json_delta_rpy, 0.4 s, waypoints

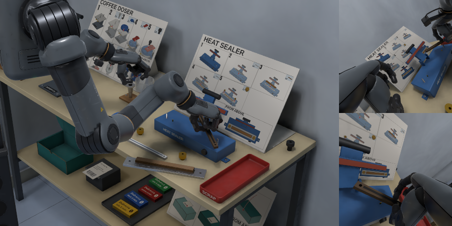R 561 -106 99, 14 3 -99, 92 -38 12, 2, tips 17 32 107, 25 56 109, 6 45 63, -14 43 56. L 429 180 170, 30 -5 -95, -94 12 -31, 13, tips 18 -26 107, 26 -67 109, 6 -44 75, -13 -40 67. Base. Camera -170 -1378 1001, 37 79 -50, 91 -41 2

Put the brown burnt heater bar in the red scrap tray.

{"right": {"position": {"x": 11.9, "y": -87.1, "z": 0.6}, "rotation": {"roll": 1.8, "pitch": 1.1, "yaw": -25.7}, "grip": 0.00, "thumb": {"thumb_x": 1.8, "thumb_y": 7.0, "thumb_z": -3.0}, "index": {"index_x": -0.9, "index_y": -6.7, "index_z": -3.7}, "middle": {"middle_x": 0.0, "middle_y": 0.1, "middle_z": 0.0}, "ring": {"ring_x": 0.1, "ring_y": 0.0, "ring_z": -0.1}}, "left": {"position": {"x": 0.0, "y": 0.1, "z": -0.1}, "grip": 0.13, "thumb": {"thumb_x": -0.2, "thumb_y": 0.4, "thumb_z": 0.3}, "index": {"index_x": -0.1, "index_y": -0.2, "index_z": 0.1}, "middle": {"middle_x": 0.0, "middle_y": 0.0, "middle_z": 0.1}, "ring": {"ring_x": 0.0, "ring_y": 0.0, "ring_z": -0.7}}}
